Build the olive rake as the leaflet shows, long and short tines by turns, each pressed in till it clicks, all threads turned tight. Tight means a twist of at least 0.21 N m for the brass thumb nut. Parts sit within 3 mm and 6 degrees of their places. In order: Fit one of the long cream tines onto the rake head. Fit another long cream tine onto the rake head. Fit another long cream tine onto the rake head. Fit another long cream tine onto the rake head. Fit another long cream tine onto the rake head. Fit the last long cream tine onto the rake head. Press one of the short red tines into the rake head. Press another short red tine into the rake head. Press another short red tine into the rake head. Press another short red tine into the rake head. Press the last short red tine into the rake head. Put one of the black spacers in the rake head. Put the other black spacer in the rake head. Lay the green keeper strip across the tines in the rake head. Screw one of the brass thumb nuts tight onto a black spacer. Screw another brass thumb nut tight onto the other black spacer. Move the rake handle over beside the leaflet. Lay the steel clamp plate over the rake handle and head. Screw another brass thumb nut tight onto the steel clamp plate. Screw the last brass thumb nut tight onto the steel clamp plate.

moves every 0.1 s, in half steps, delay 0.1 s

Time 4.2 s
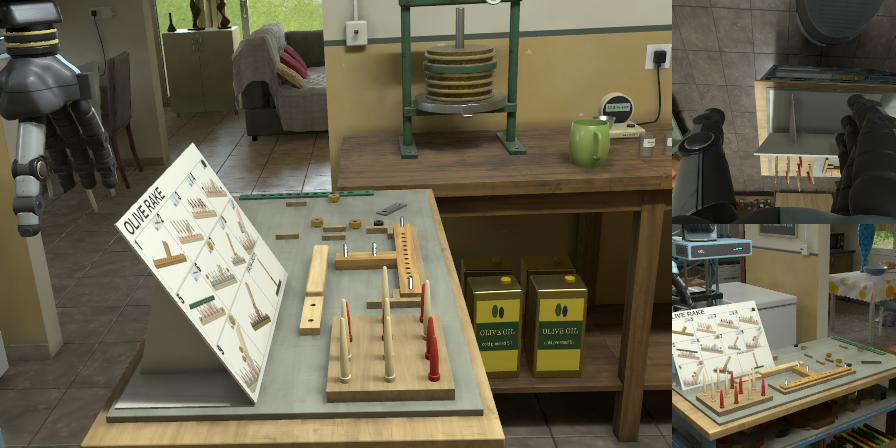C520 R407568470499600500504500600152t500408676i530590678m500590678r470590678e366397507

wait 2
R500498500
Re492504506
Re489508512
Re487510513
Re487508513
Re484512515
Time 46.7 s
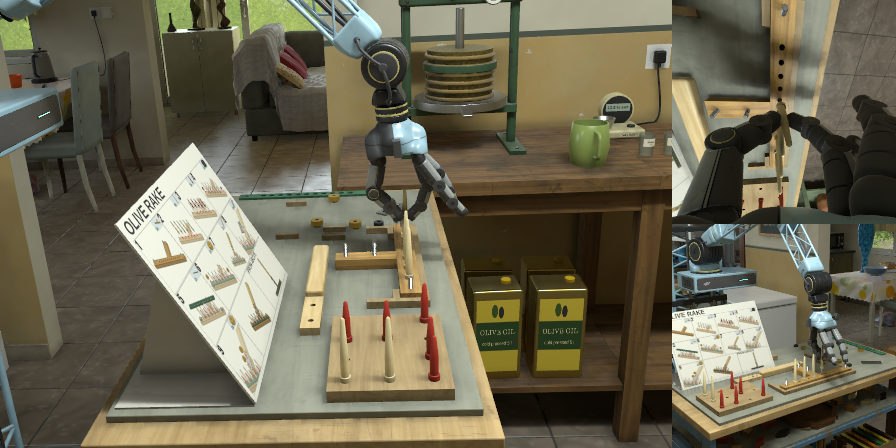C520 R525617572510600500600490498003t500485675i530595676m500512678r470603674e431472582

R500520500
R499524498
R499528498
R500526500
R500520500
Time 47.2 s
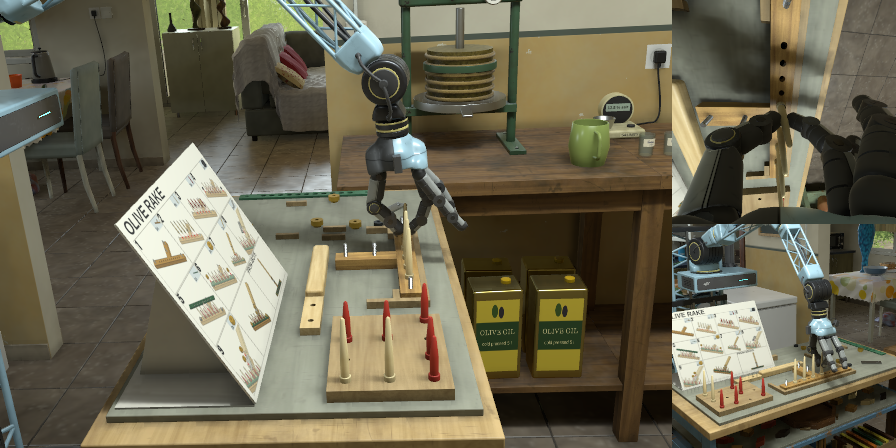C520 R525623572510600500599490498003t500486675i530595676m500512677r470603674e433476582

hold
hold
R500510500t500516493m500474487r500503498
R500504500t500500501m500499500r500501500
R502502499t500499500m500500501
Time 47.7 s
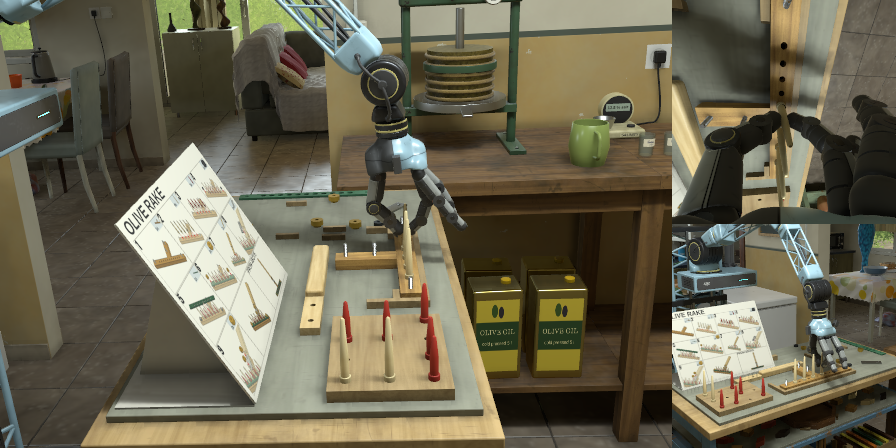C520 R525623572510599500599490498005t500485675i530595676m500513678r470602674e432475582

Rm500500499
Rt500500499m500500499
R500496500t500499499i500502499m500500499
R500472500t500495500i500505497m500505500r500503498
R500446497t500492500i500515492m500508500r500512492
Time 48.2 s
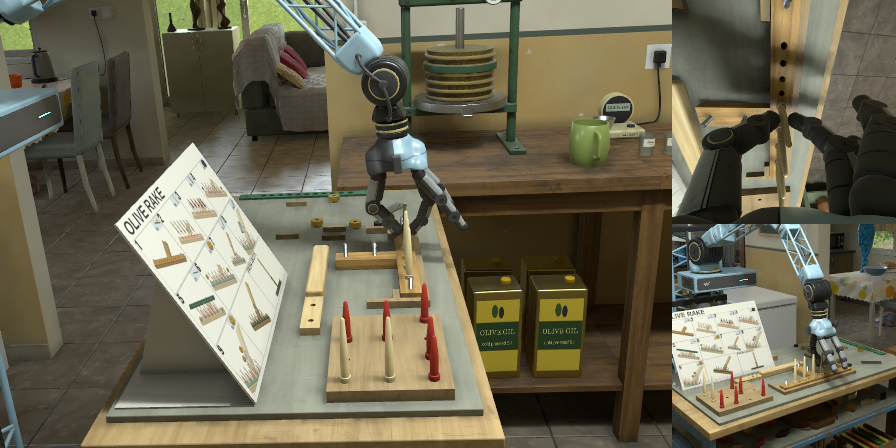C520 R525621572510600500599490498010t500482675i530596675m500515678r470604673e432474582

R497420487t500491501i500517490r500513491
R494410474500502500500t500495501i500521487m500504500r500511492
R492426442500508500500t500499500i500516489r500507495
R487454413500514503500t500501500r500505496
R485484394500516503500i500505495r500505496e496488460
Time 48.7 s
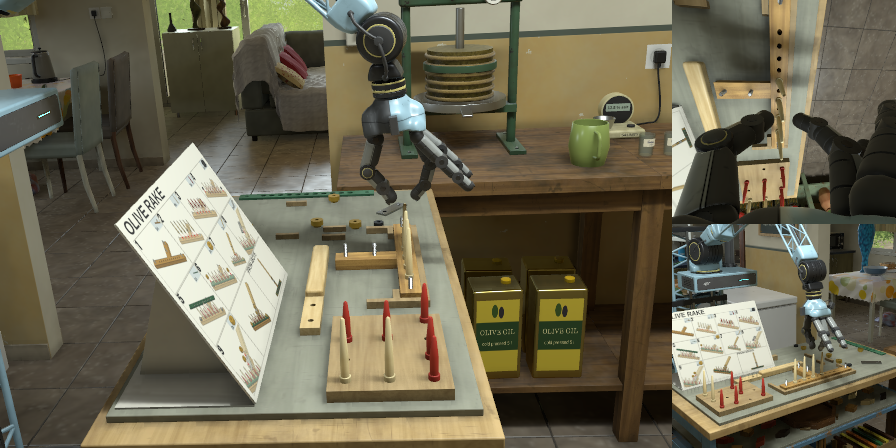C520 R523602561510599499599490492024t500475675i530622660m500522678r470617664e426462576

R485500392500514500500r500507494e501496456
R484506393500514500500i500502498
R484506390500514500500r500505496
R485508389500514500500
R485508392500516500500
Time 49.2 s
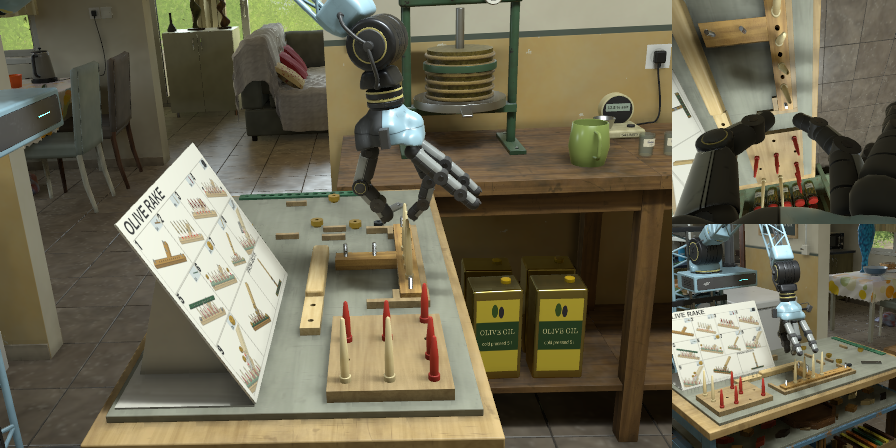C520 R519603531510600498597490479023t500476675i530625657m500522678r470623658e426462562

R484506393500516500500r500502498
R484506393500514500500
R484506390500514500500
R484508390500514500500
R485506392499514498500
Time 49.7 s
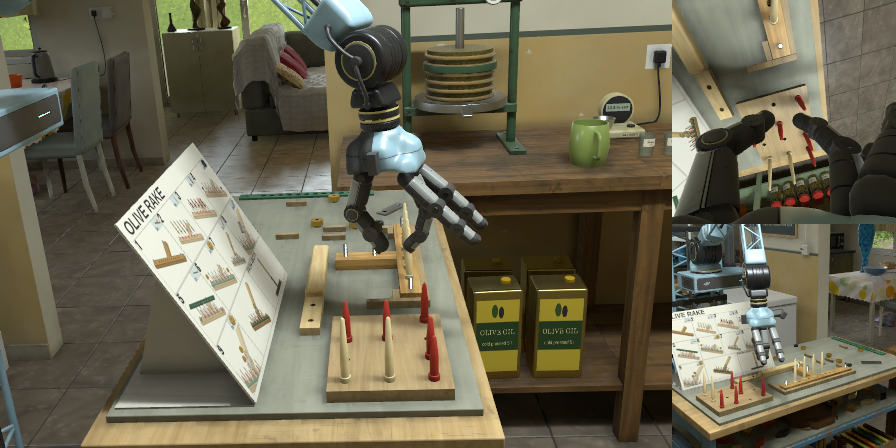C520 R515605502509600497593491465023t500476675i530625657m500522678r470623659e427466547

R485506392497514500500e504524453
R484506393498514501500e504528453
R485508394500516500500e502528448
R485506394500514500500e500528446
R485506402500512500500
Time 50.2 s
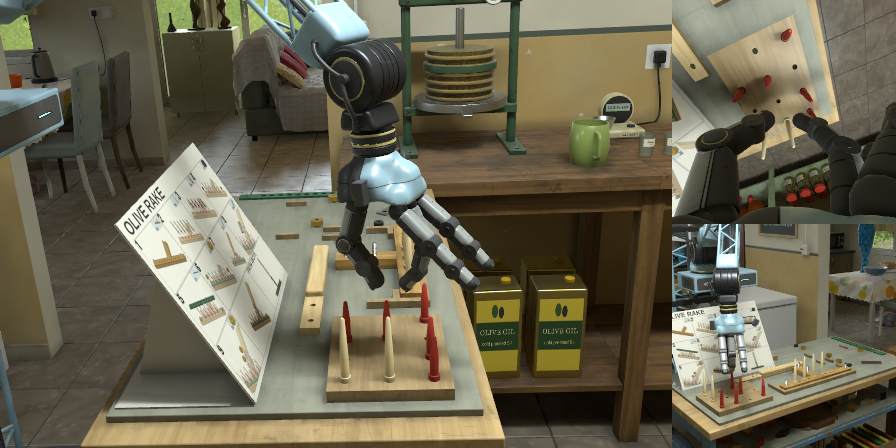C520 R511607472508600496588491453023t500476675i530625657m500522678r470623659e427473532

R490504426499510498500
R493504449499508498500
R496500475
hold
hold
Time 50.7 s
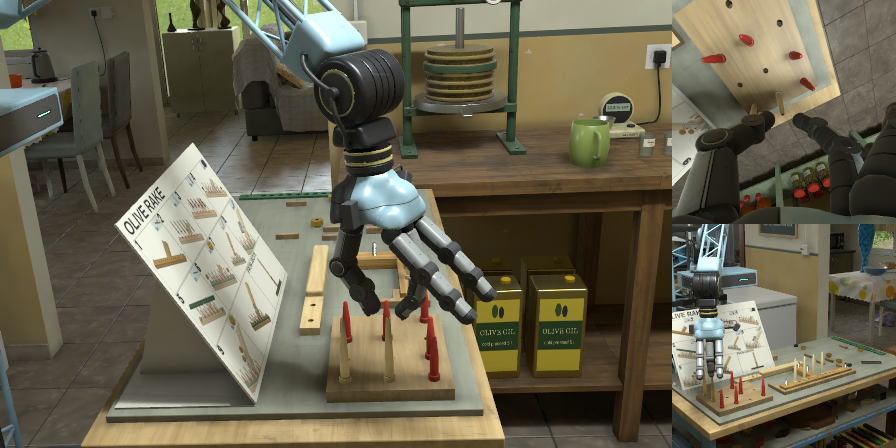C520 R509608460508600495585491448023t500476675i530625657m500522678r470623659e427477526

hold
hold
R500520500m500499500r500502498
R500542500t500502500m500497499r500501499
R499558498t500507498i500495504m500488496r500499501
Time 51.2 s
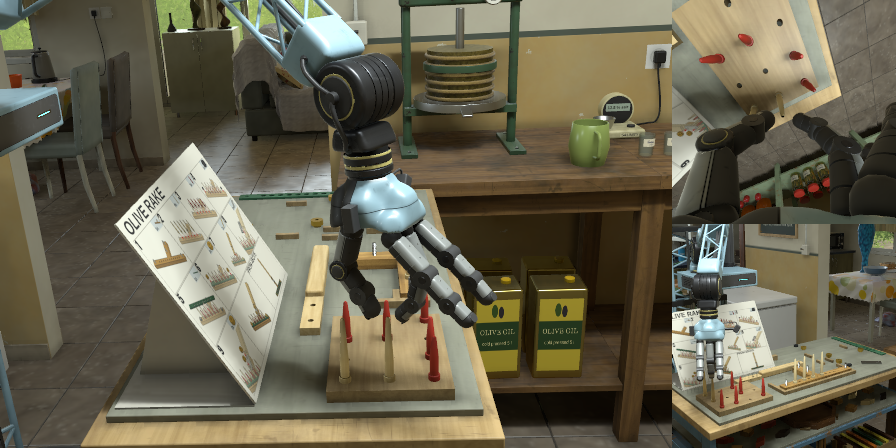C520 R509612460508600495585490448022t500476675i530625657m500521678r470622659e428479525

R499560498t500499500i500501500m500500501r500502498
R498552501t500505499i500497502m500492498r500501499
R501536502t500498501i500503498m500506502r500503497
R500518500m500504501r500504496
hold
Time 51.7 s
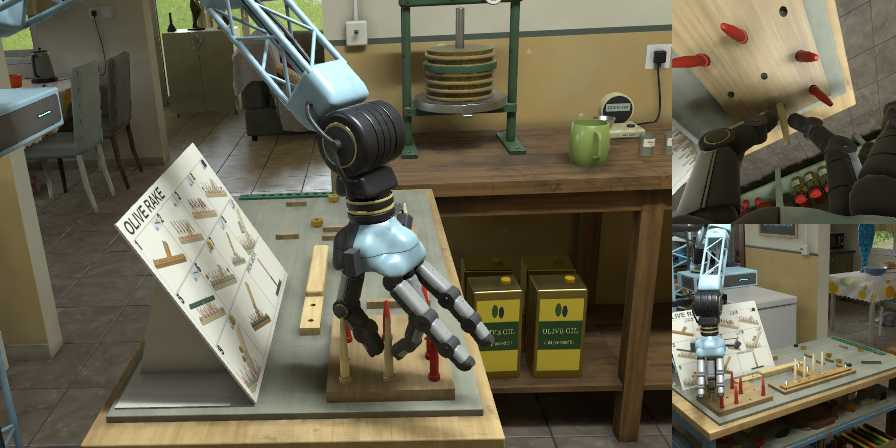C520 R509624460508600495585491448016t500479675i530625657m500518677r470621660e430486523

hold
Rt500501500m500499500r500503497
Rt500504500m500496500
hold
Rt500504500m500496500
Rt500504500m500496500
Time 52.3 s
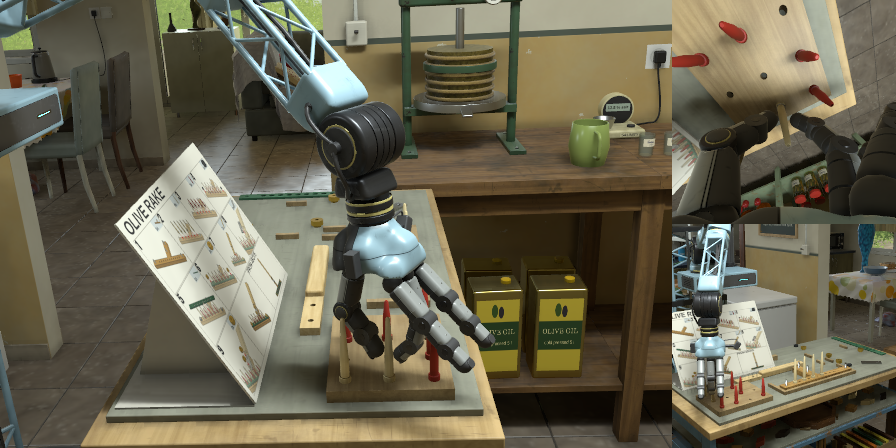C520 R509623460508600495585490448013t500481675i530624658m500517678r470621661e430486523

Rt500504500m500496500
Rt500504500m500496500
Rt500504498m500492497
Rt500516493i500497502m500474487r500501499
Rt500527485i500493506m500459474r500497502
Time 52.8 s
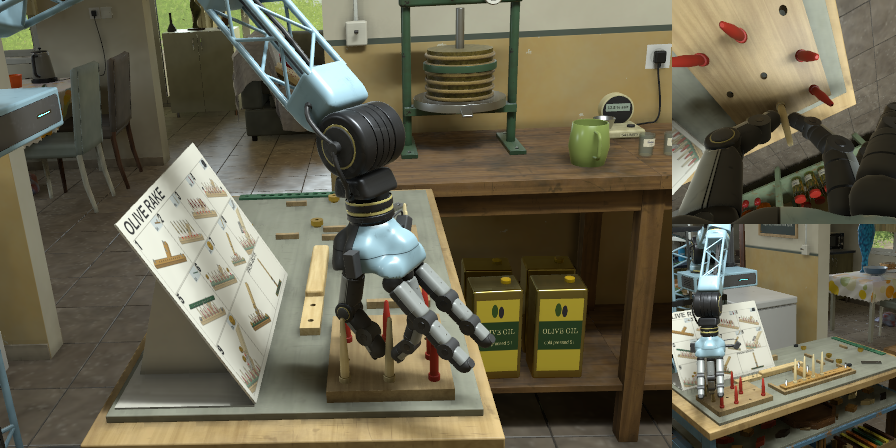C520 R509623460508600495585490448006t500484675i530623658m500513678r470620661e430486523

Rt500530483i500491508m500456470r500493505
Rt500530483i500492506m500456470r500493505
Ri500494505m500456471r500496503
Ri500495504r500499501
Ri500495503
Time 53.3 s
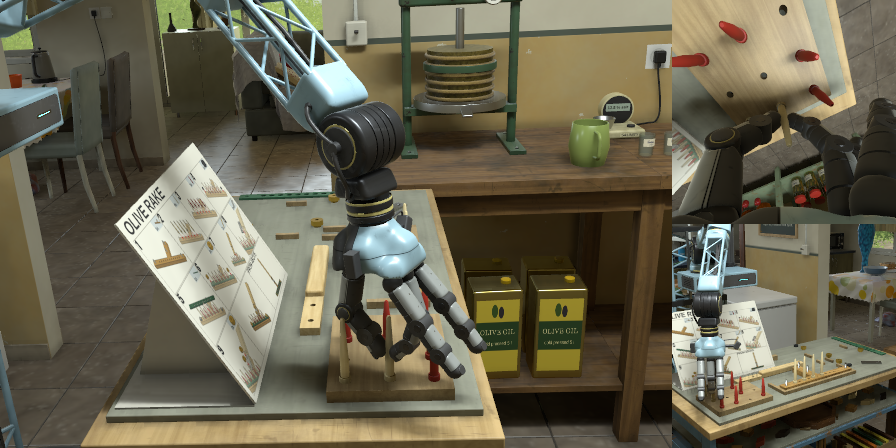C520 R509623460508600495585490448003t500485674i530611668m500512677r470607671e430486523

R500496500
R500474500
R501448504i500496502r500499500
R502424522i500494503
R505418545
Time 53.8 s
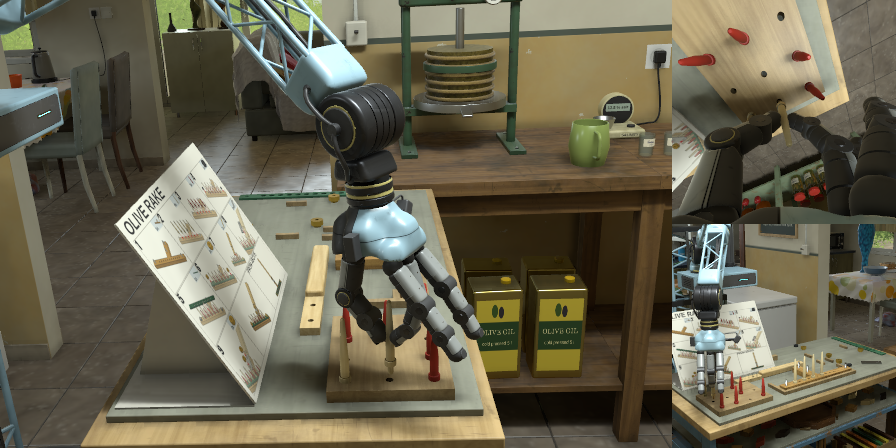C520 R509614462509600495585490448003t500485674i530604672m500512677r470607671e428479525

R510432574500492500500i500494503r500496502
R511456594500486500500i500494503r500494504
R514474604501484502500e499464562
R515480606500486503500i500496502r500495503
R515484608500486503500i500497501r500499500
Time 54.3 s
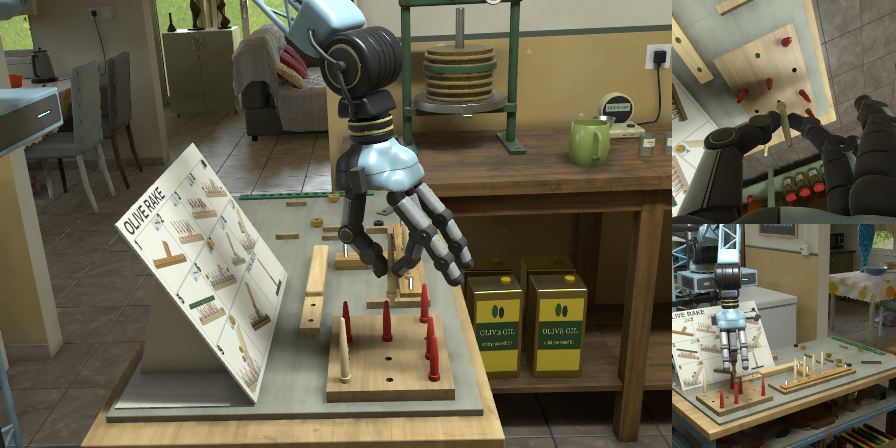C520 R512602486509599496590490457003t500485674i530597676m500512677r470601674e426466541

R514482607500486500500
R514484607500488500500r500500499
R514482607501488502500r500498501
R515484608501486502500r500496502
R515482606501486502500r500495502
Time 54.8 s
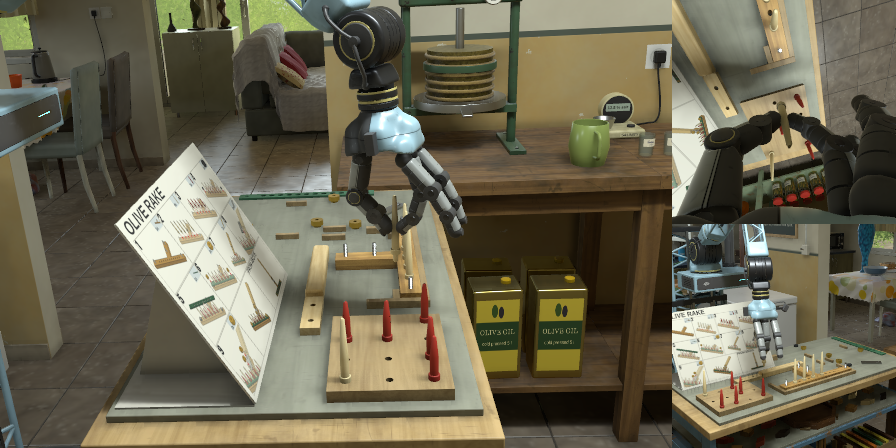C520 R516597515509600497595490469003t500485674i530594676m500512677r470599675e424459556

R514482607500488500500
R515482608500488500500
R515482608501486502500
R514484607501486502500
R515484606502488499500
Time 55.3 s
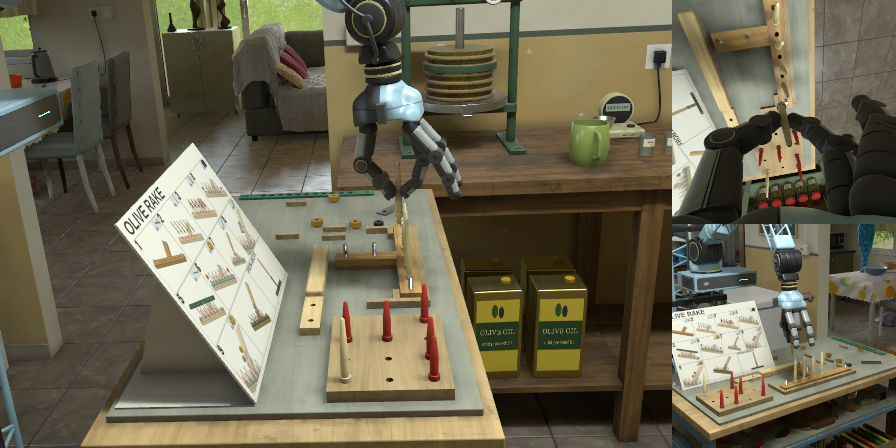C520 R520592544509600498598491481003t500485674i530594676m500512677r470595676e422456570

R514482607502488499500e492496555
R514482607500486500500
R514486607500486500500
R514498601500486500500
R513518590500486500500
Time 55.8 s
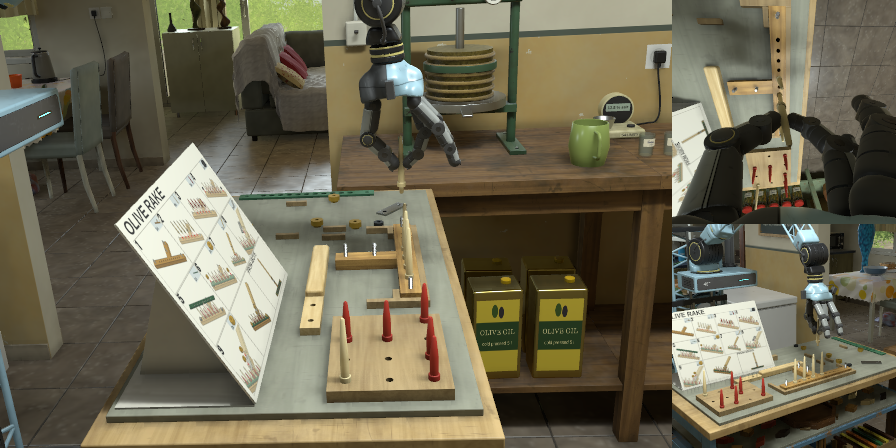C520 R524589573510600499599490493003t500485674i530594676m500512677r470595676e421456584

R510546567
R507570541
R502584519
R499584506
R499568498
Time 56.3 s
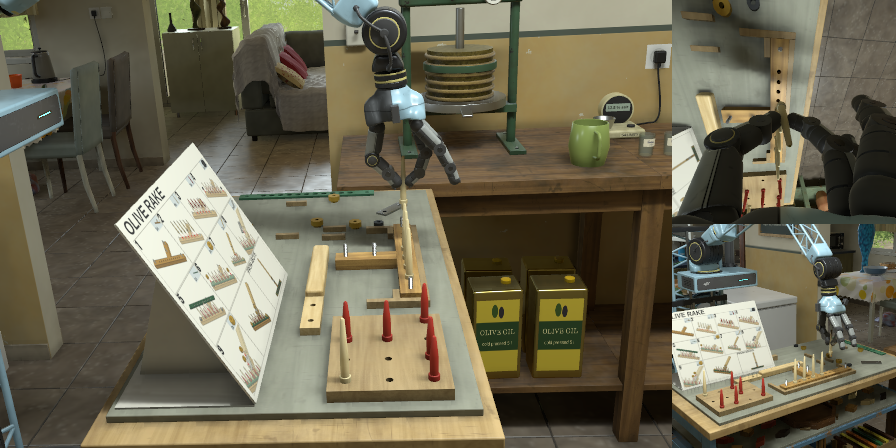C520 R525607584509600499600491497003t500485674i530595676m500512677r470595676e427467589

R500548497
R500524497
R500508500
hold
hold
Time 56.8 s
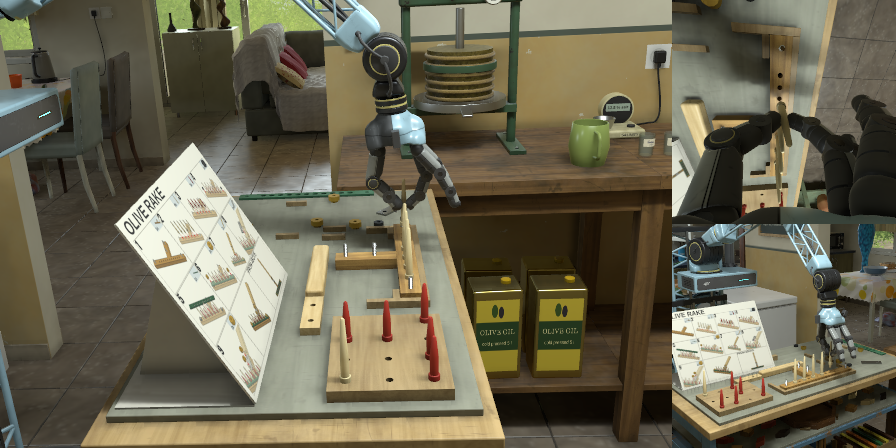C520 R525614583510600500599490497003t500485674i530595676m500512677r470595676e429471588

R499512498
R499526498
R499530498
R502522499
R500522500
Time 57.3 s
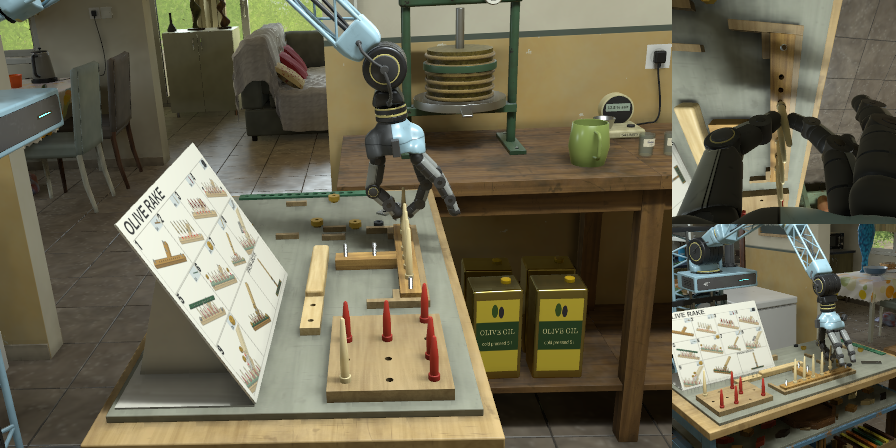C520 R525619583510600500599490497003t500485674i530595676m500512677r470595676e431474588

R500526500
R500528500
R499524498
R499520498
hold
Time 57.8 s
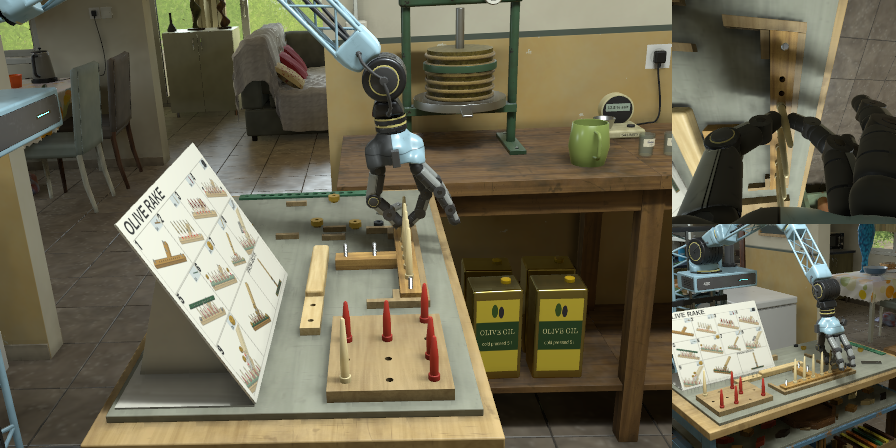C520 R525623583510599500599490497003t500486674i530595676m500512677r470595676e432477588

hold
R500510500t500515493m500475488
R500504500t500499500m500499500
R500502500m500500501
Rm500501500
Rt500500499
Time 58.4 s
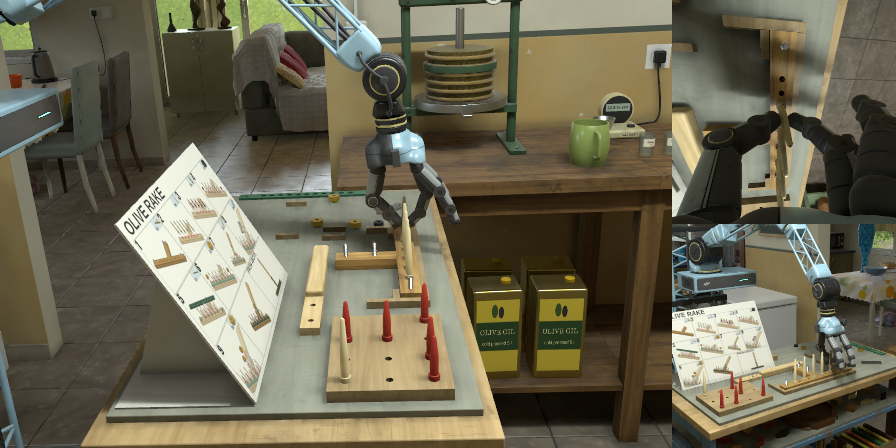C520 R525623583510600500599490497007t500484674i530595676m500514678r470595676e432476588

R500498500t500499500m500500499
R500474500t500496500i500502499m500504499r500502499
R499446498t500493501i500515492m500507500r500515492
R496418488t500492501i500520489r500517491
R492408471t500495501i500522486m500504501r500517490
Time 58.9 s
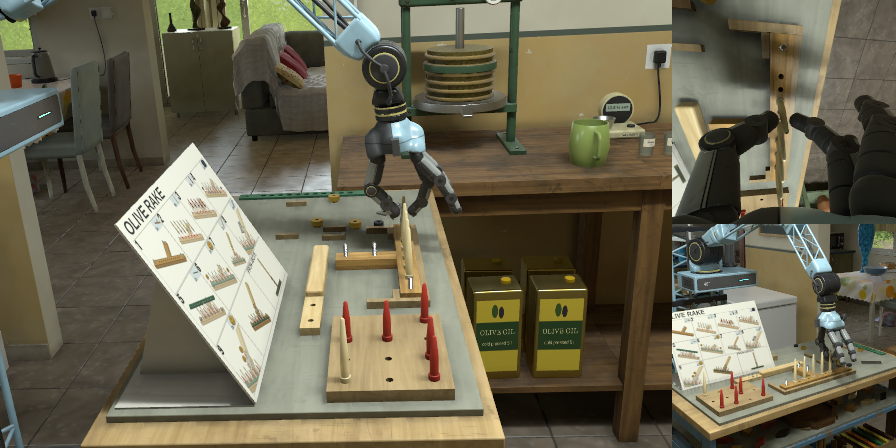C520 R525613582510599500599490497019t500478675i530606671m500520677r470606671e429470587

R485426440t500498501i500516489r500516489e473446473
R480454414i500511491r500513490e482460458
R476484399i500507494e490474446
R472500392r500505496
R471506390
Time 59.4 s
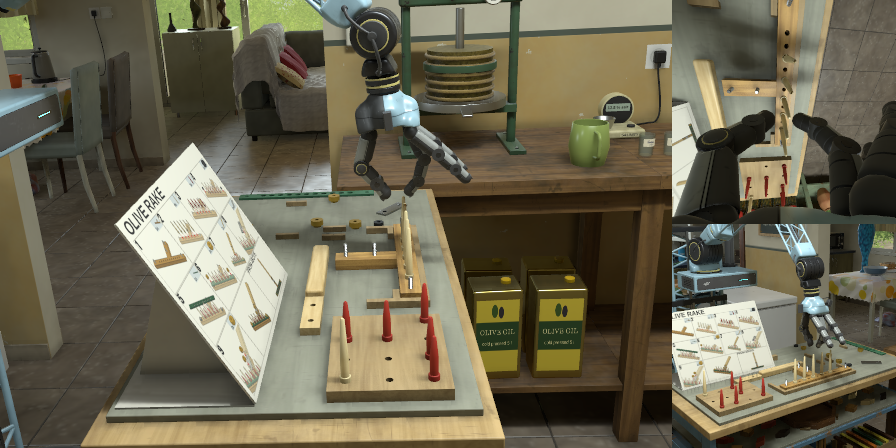C520 R519602560510600500599490497022t500476676i530623658m500522678r470623658e424459575

R472506392i500501499
R474506393
R472506392r500501499
R472506392r500502498
R472504392
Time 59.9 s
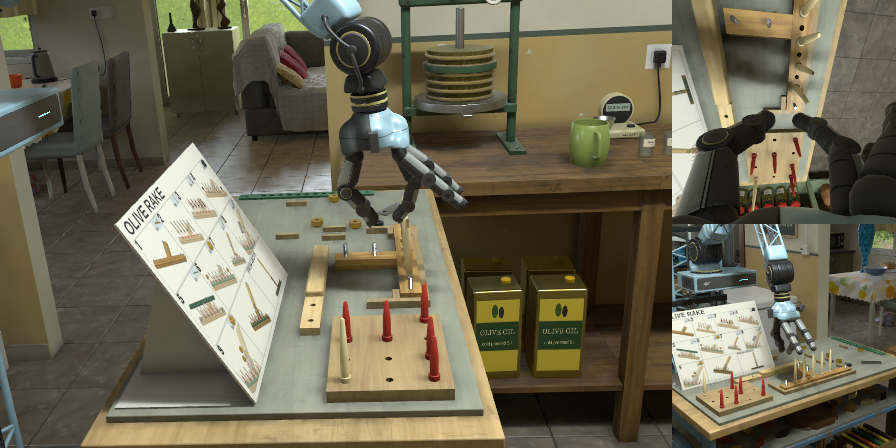C520 R512604531510600500599490497022t500476676i530624657m500522678r470623659e423457557

R472506394
R471506393
R472506392
R472504392e492508442
R474506393
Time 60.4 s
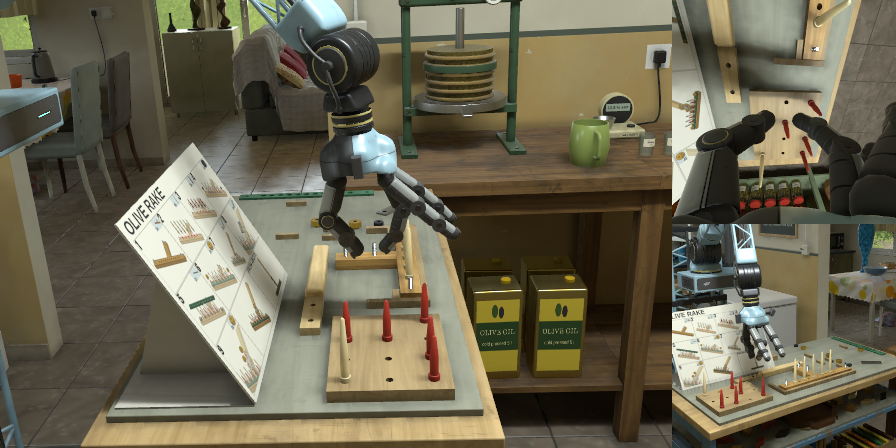C520 R505605502510600500599490497022t500476676i530624657m500522678r470623659e421458540

R474506393
R471506390
R471506393
R473506399
R476504406
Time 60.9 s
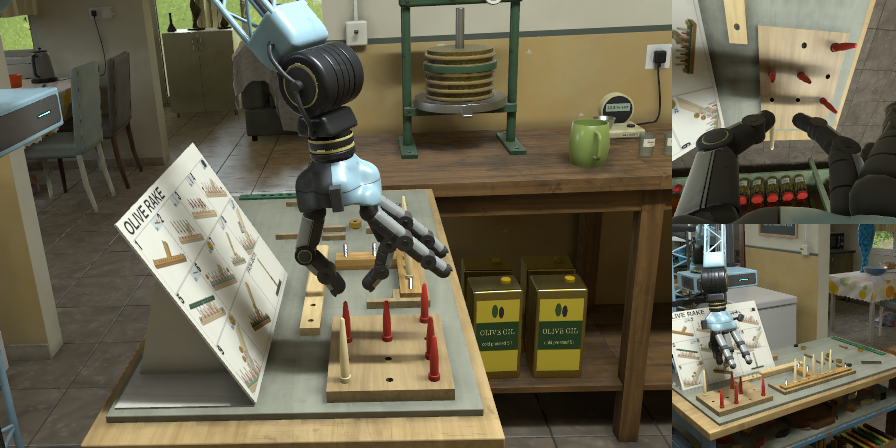C520 R497607473510600500599490497022t500476676i530624657m500522678r470623659e417463522

R481504425
R487502449
R493500475
hold
hold
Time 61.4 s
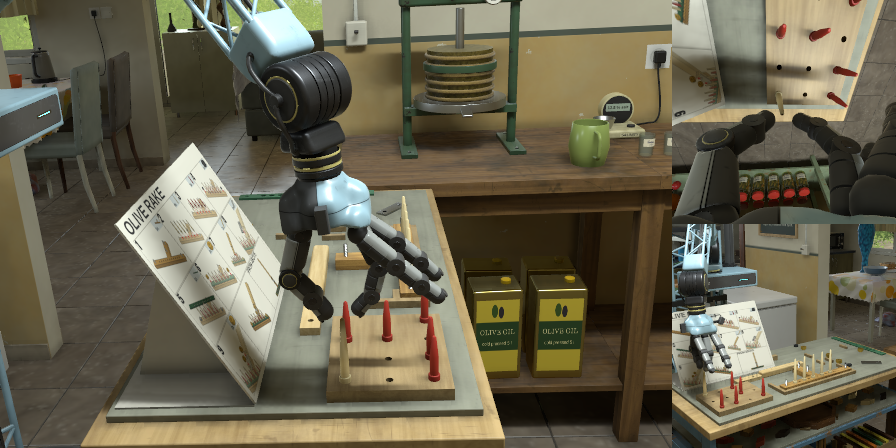C520 R494607461510600500599490497022t500476676i530624657m500522678r470623659e416465515

hold
R500520500t500501500m500499500r500502498
R498542501t500505498i500497503m500492497r500500499
R498558501t500501500i500501500m500498500r500502498
R500560500t500506498i500496503m500491497r500501499
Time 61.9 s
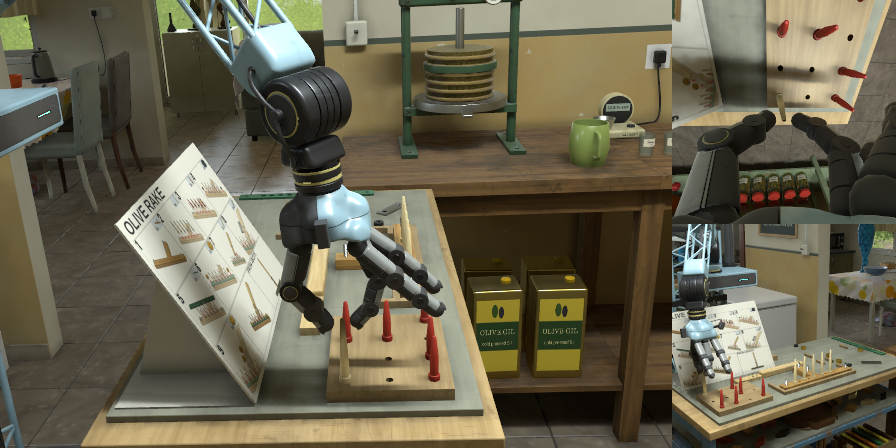C520 R494615461509600500600491497015t500478675i530624658m500517676r470620661e418470514

R500550500t500499501i500501499m500503502r500505496
R501536502i500501499
R501518502i500503497
Ri500505496
Ri500504496
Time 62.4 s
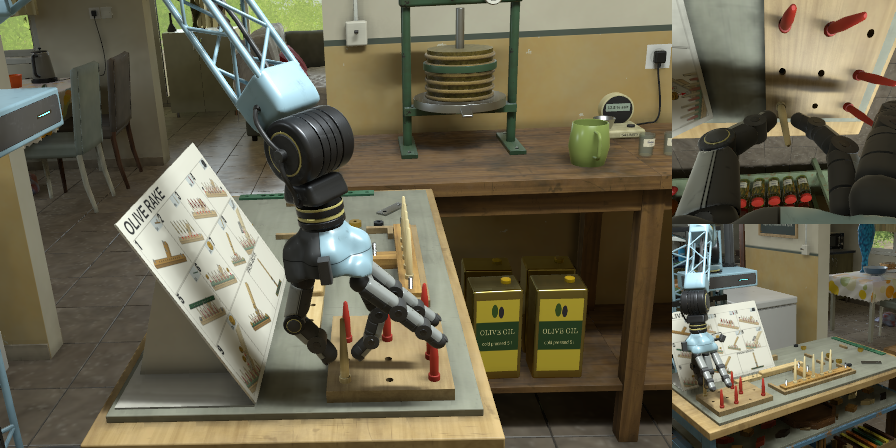C520 R494623461510600500599490497018t500478676i530621660m500520678r470625657e420475512

Rt500501500i500504496m500498500
Rt500504500m500495500
hold
Rt500504500m500494500
Rt500504500m500494500
Rt500504500m500494500
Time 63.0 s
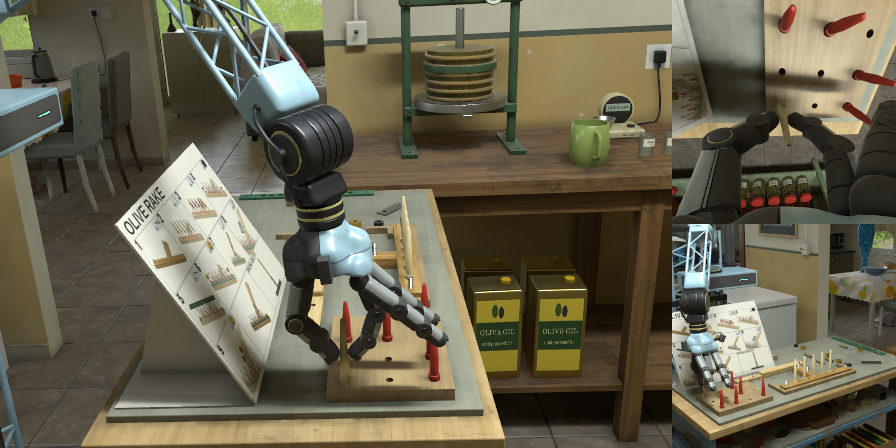C520 R494623461510600500599490497009t500482676i530620661m500514679r470625657e420475512

Rt500504498m500491496r500499501
Rt500516493i500502499m500474486r500496503
Rt500527485i500498502m500459472r500493506
Rt500531482i500494505m500455469r500493506
Rt500531483i500492506r500492506
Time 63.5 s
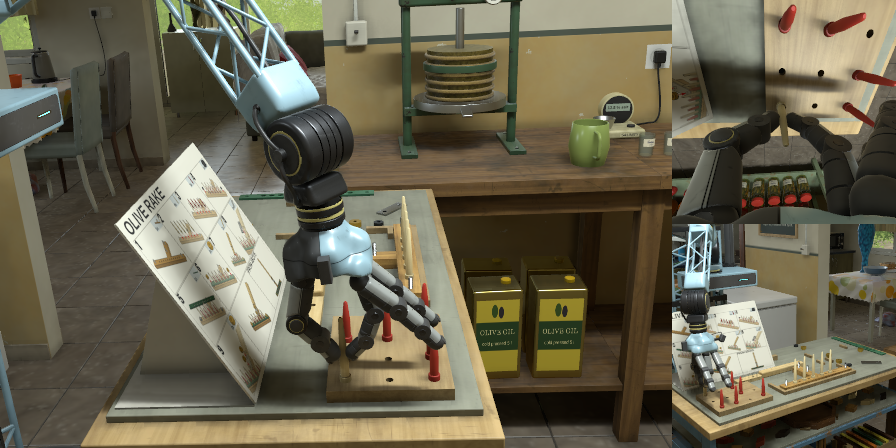C520 R494623461510600500599490497003t500484675i530619662m500511677r470619662e420475512

Ri500492506r500492506
Ri500494505r500492506
Ri500493504r500492505
Ri500495503r500492505
R500496500i500498501r500493504
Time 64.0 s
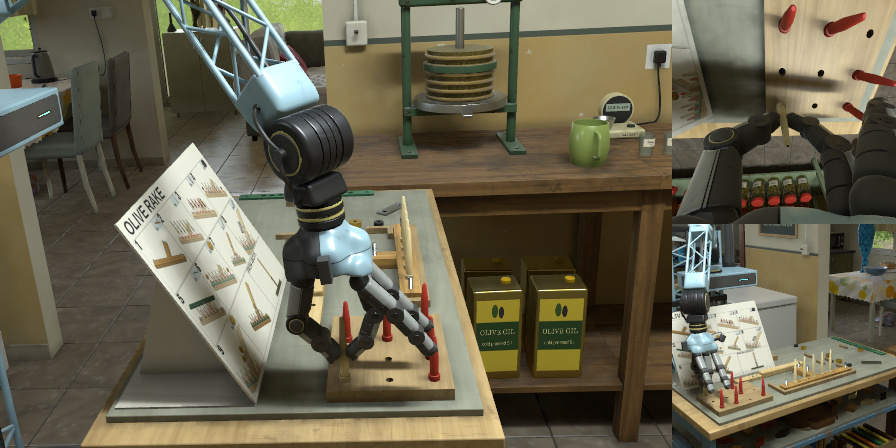C520 R494623461510600500599490497003t500484674i530605672m500511677r470607670e420475512

R500474500r500493504
R501448504
R505424522r500495503e487450536
R509418544
R516434572
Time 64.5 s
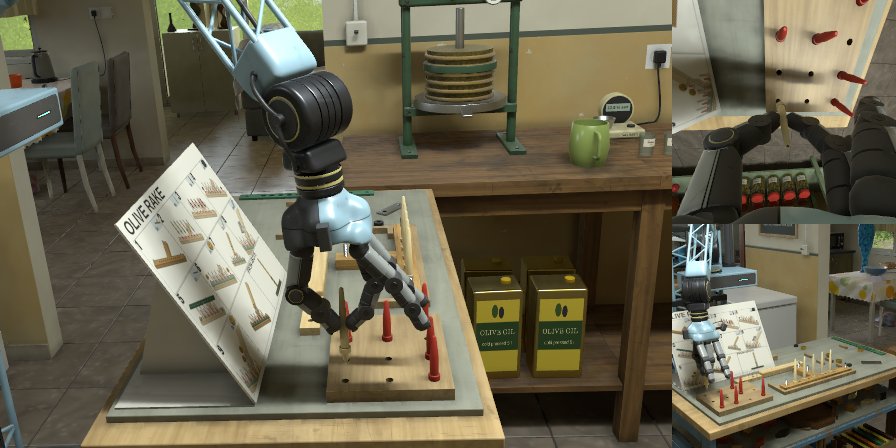C520 R496609466510599500599490497003t500484674i530603673m500511677r470600675e417465518

R520458592
R525476602
R526482607
R525486608
R525484605
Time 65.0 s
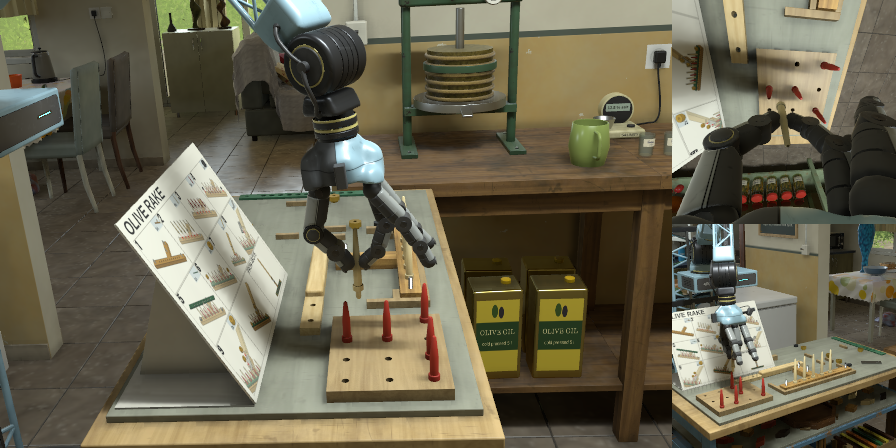C520 R502601493510599500599490497003t500484674i530603673m500511677r470599675e418456535

R525484605
R526484607
R525484608
R524484607
R525484605
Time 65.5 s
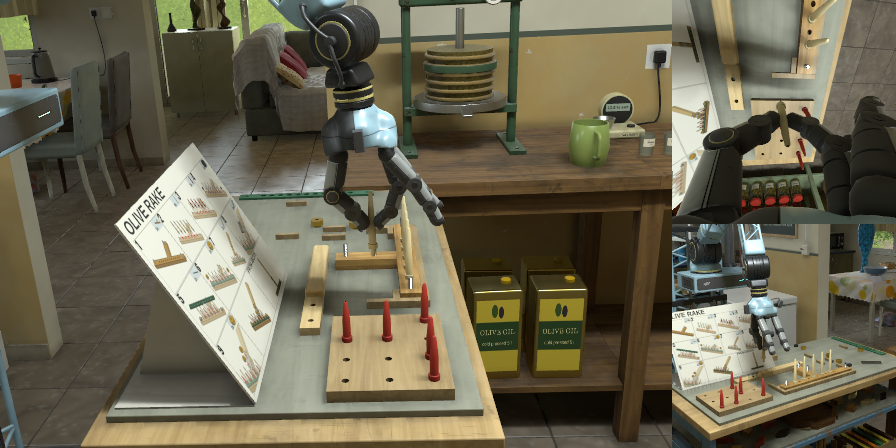C520 R508597521510600500599490497003t500484674i530603673m500511677r470599675e419453552

R525484605e504496566
R526484607e502498567
R526484607500498500500e501500563
R525484605e502500560
R525484605
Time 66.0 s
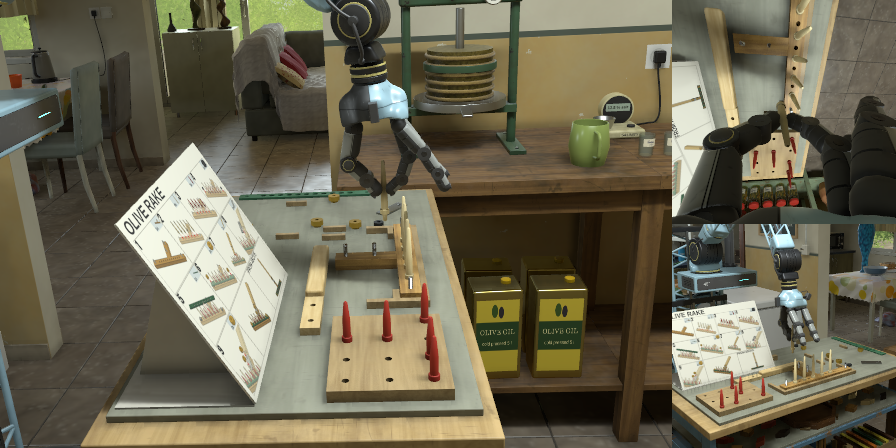C520 R515593550510600499600490498003t500484674i530603673m500511677r470599675e419452570

R525484608
R524486607
R525484605
R524488604
R523500599502500499500
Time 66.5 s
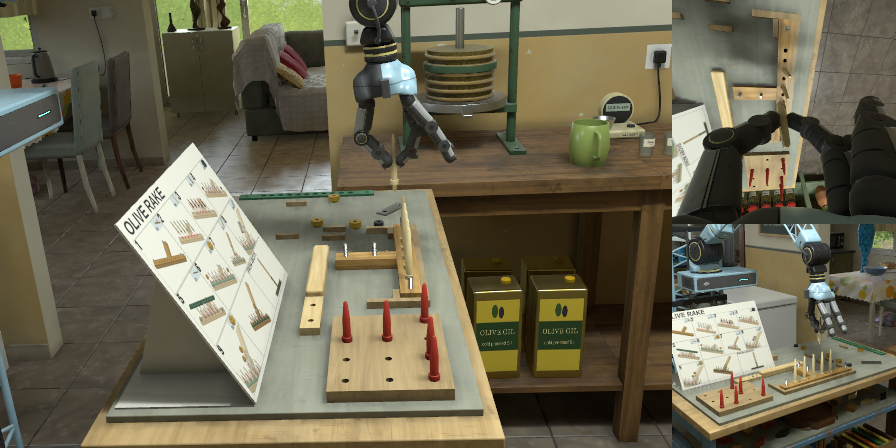C520 R522589579510600499600490498003t500484674i530603673m500511677r470599675e419454585

R521518591
R517546566
R511570540
R507584518
R501584504
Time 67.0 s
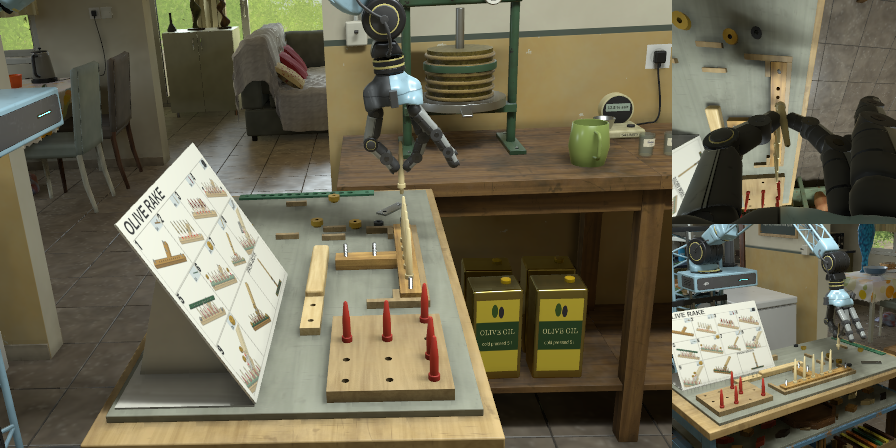C520 R526602595510600500600490498003t500484674i530603673m500511677r470599675e425465593

R499570498
R499550498500500500500
R499524498
hold
hold
